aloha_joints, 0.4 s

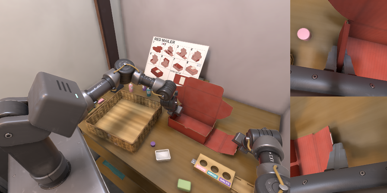R joints 91 14 -108 52 -44 7 -57, 775 -131 33, 44 30 -84, 26 -94 -21, 0. L joints 99 23 -115 87 -63 -22 -10, 680 235 32, 51 15 -85, 28 -96 0, 9. Torso joints 665. Base. Camera 132 -267 751, 42 66 -62, 82 -56 -5
[1.722, 0.399, -2.010, 1.512, -1.099, -0.385, -0.182, 0.08, 1.590, 0.241, -1.880, 0.910, -0.772, 0.123, -0.997, 0.00, 0.665, 0.000, 0.000, 0.000]

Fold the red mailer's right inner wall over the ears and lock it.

[1.695, 0.396, -2.024, 1.498, -1.068, -0.409, -0.198, 0.06, 1.632, 0.214, -1.845, 0.956, -0.788, 0.151, -0.900, 0.00, 0.666, 0.000, 0.000, 0.000]
